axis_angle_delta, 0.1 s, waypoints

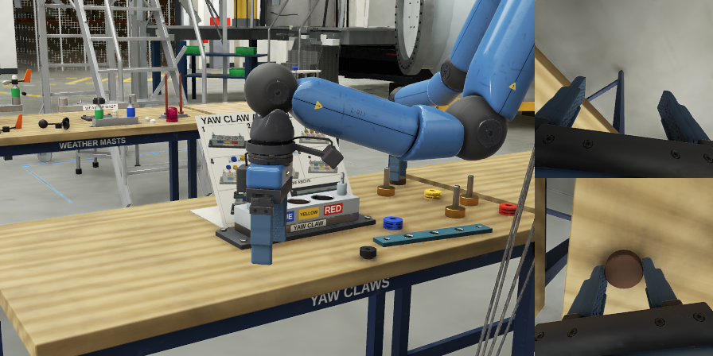R 324 -671 25, 0 0 -100, 31 95 0, 47. L 490 408 149, 0 0 -100, 0 100 0, 94. Base. Camera 303 1332 463, 20 -95 -22, -98 -21 1

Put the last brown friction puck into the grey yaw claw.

right position: 0.0 0.2 1.5; rotation: -0.89 -0.45 -0.01 0.3; gripper: 3.7
left position: 0.0 0.0 0.0
base: 0.0 0.0 0.0
